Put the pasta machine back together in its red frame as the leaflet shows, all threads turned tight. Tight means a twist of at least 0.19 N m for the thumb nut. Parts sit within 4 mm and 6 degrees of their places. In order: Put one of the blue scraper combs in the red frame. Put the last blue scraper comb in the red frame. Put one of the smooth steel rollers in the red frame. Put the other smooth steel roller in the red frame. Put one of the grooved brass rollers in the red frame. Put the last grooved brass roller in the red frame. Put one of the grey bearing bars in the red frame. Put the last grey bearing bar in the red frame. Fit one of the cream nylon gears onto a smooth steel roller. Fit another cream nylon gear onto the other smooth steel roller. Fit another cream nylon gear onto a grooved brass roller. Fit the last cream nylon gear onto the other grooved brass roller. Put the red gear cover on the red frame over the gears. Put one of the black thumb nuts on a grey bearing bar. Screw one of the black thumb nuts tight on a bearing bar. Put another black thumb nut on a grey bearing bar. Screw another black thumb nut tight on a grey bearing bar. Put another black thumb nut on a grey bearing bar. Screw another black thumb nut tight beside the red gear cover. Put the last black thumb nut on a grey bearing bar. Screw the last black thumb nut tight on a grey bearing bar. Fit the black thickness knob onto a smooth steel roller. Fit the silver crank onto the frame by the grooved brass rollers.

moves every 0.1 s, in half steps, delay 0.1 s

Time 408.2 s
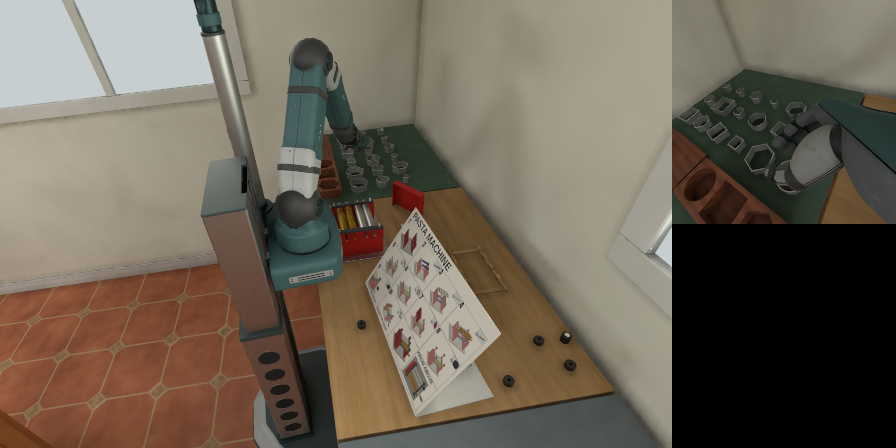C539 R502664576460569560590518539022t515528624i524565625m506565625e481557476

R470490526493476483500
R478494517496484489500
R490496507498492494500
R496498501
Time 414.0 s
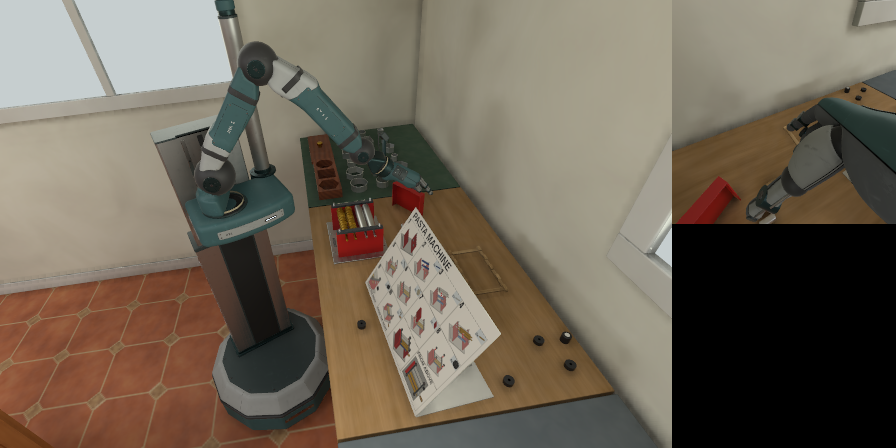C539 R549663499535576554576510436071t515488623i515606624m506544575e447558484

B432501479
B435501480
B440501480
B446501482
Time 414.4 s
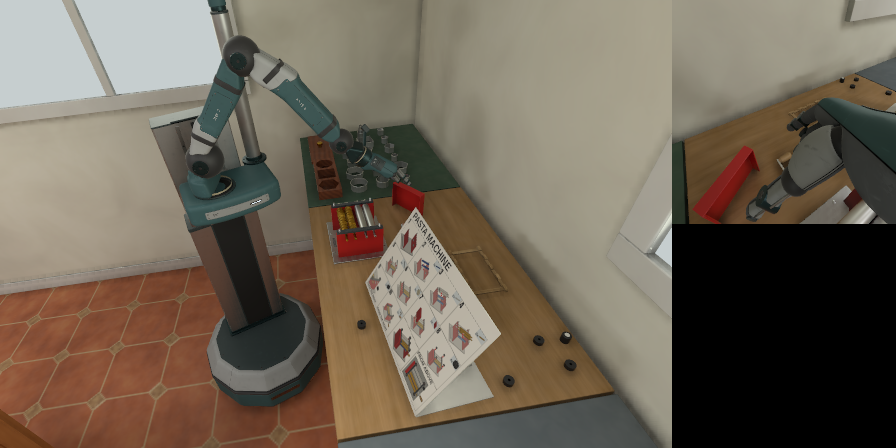C539 R536663515539576552572510431071t515488623i515606624m506544575e433558506

B452501485
B460501487
B468501490
B477500493
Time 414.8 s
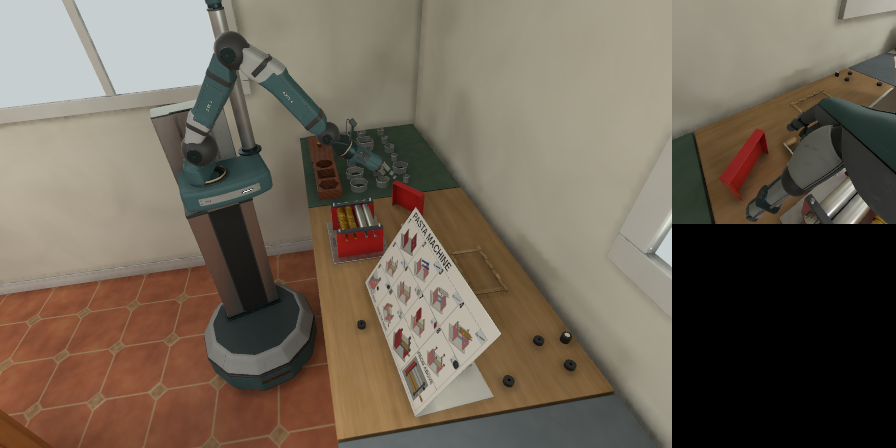C539 R527663527541576550568510428071t515488623i515606624m506544575e423558522

B486500497
B494500498
hold
hold
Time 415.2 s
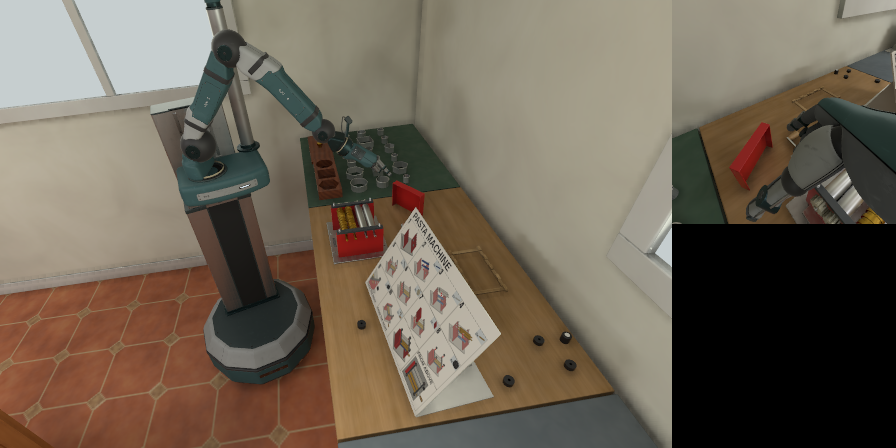C539 R524663531542576549568510427071t515488623i515606624m506544575e420558528

hold
hold
hold
R506502501494494501500t500505501i500495502 B500500500
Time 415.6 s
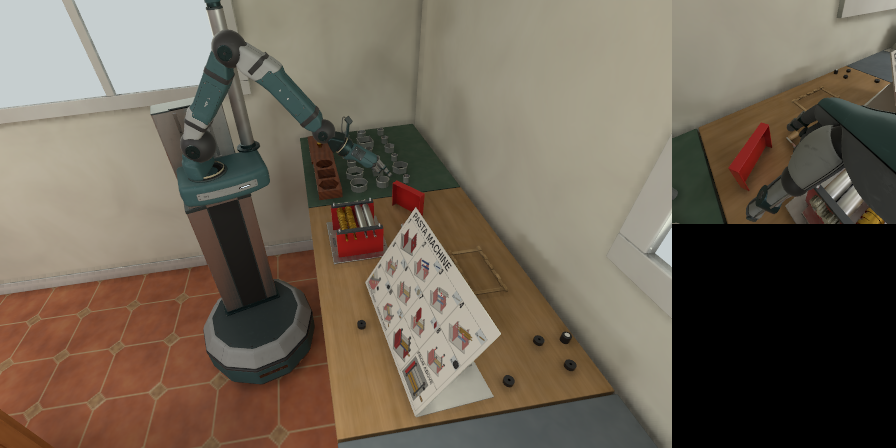C539 R524663531542576549568510427071t515488623i515606624m506544575e420558528

R510504503486486501500t500511501i500489502
R517506504480482502500t500514500i500488501
R519508504478478502500t500512497i500487497
R521508506476476504500t500511491i500489491
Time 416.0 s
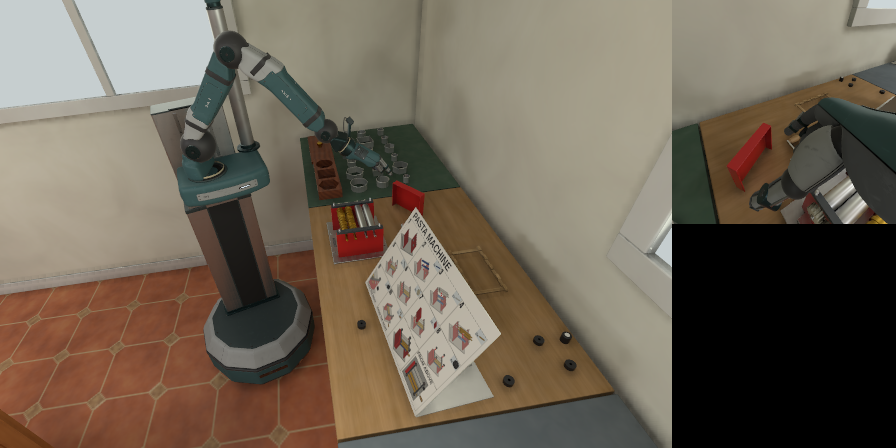C539 R526664531537581546573505432056t515499624i515595626m506544575e422559528

R521510506474474505500t501513484i501487483
R521508506474474503500t501510486i501489486
R521510506474474503500t501510490i501491491
R521508506476474502500t500504498i500497500m500500499
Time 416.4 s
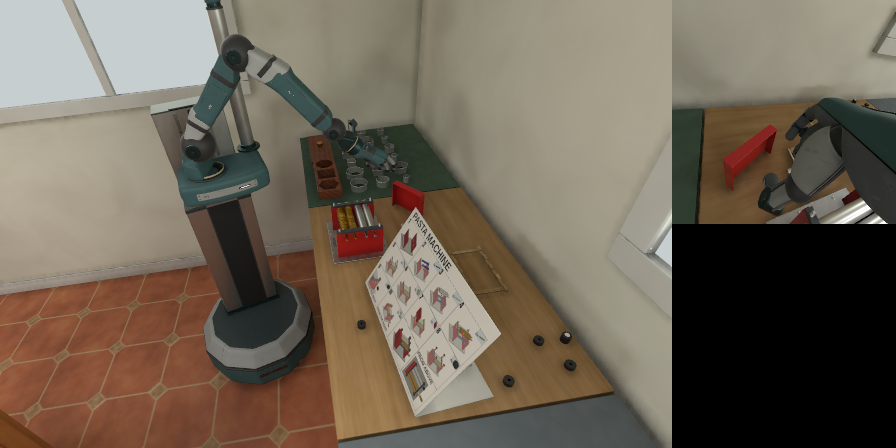C539 R530666532527589536585496447031t516515610i516578610m506544575e426562528

R521510506476474502500t500501498i500499499
R521508506476474502500t500503499i501496499
R521510506476474502500t500509497i501490496m500500497
R521510508476474502500t500502500i500497499m501500500
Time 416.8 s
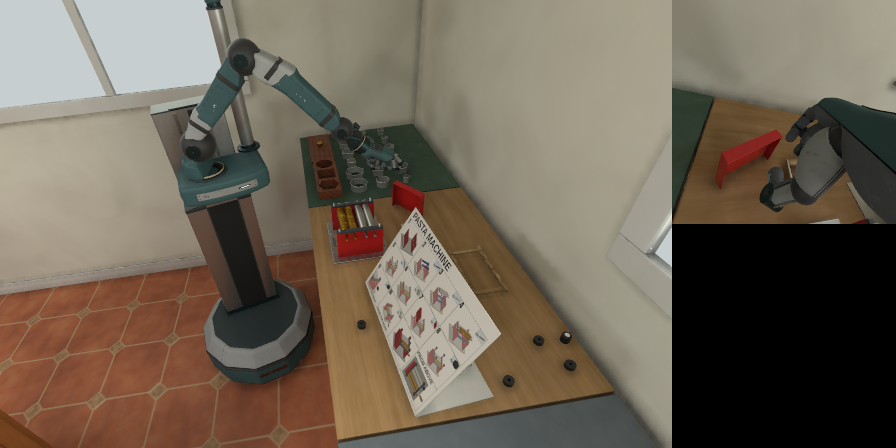C539 R535669533519596522594489468023t516520606i517572608m506544574e431565529

R519510508476474502500i499503500m500500501
R519510508476474500500
R519510508476472500500
R519510506476472502500i500501501
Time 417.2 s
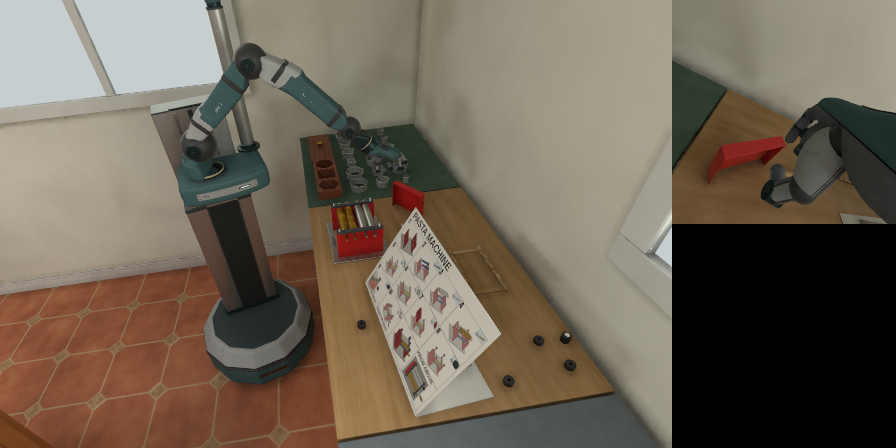C539 R538671534515598510598487486022t516521606i517572607m506544574e433568530

R519510506476474502500
R519510506476474502500
R519510508476472500500
R519510508476472500500
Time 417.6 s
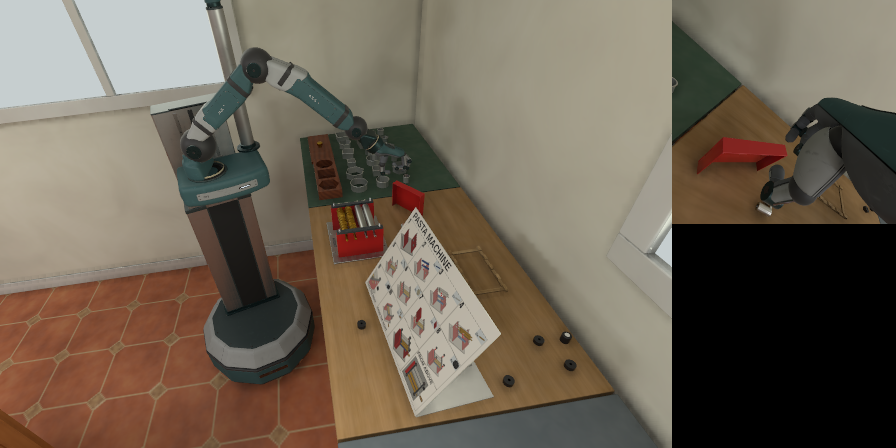C539 R542673534513599494599488508023t516521607i517573608m506544574e437572531

R519510508476472500500
R519512508476472502500
R519512506478474502500
R517512506478474500500
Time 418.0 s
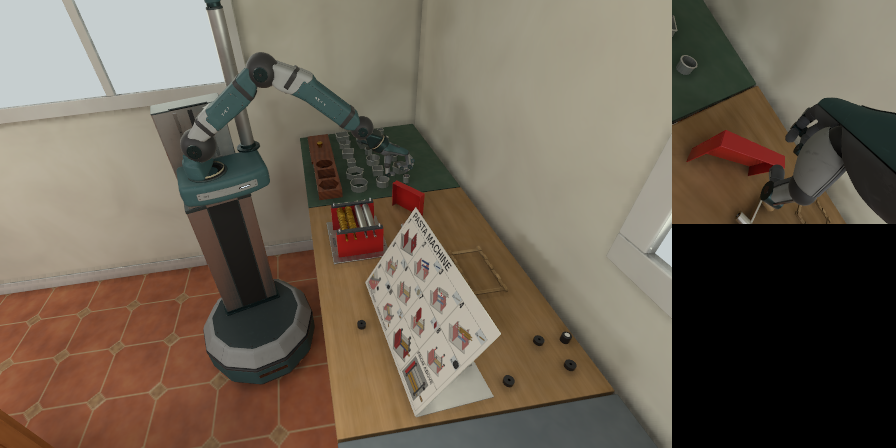C539 R547675536514597480595492530023t516521607i517573608m506544574e440575532

R517510506476472500500
R517512506476472500500
R517512506478472500500
R517512506478474500500
